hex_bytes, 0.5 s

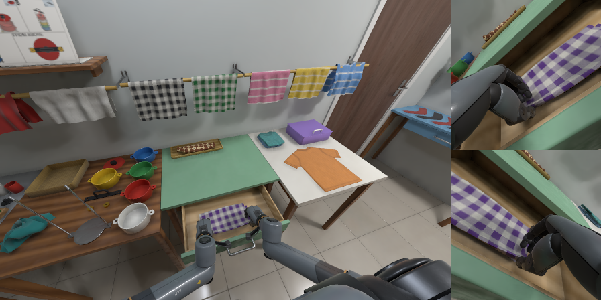R 125 785 373, -5 99 13, -25 -14 96, 19, tips 17 29 123, 25 64 125, 6 64 125, -13 41 67. L -88 790 316, -4 99 15, 25 15 -96, 18, tips 17 -29 124, 25 -64 124, 6 -64 125, -13 -40 67. Base. Head -17 40. Camera 1488, 0 64 77, 100 0 0

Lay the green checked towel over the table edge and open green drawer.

7E7804739800800800D0C7FE80F8008008008008008008008008008007EB7FD73A800800800CFF800800800800800800800800800800800800800800800800800
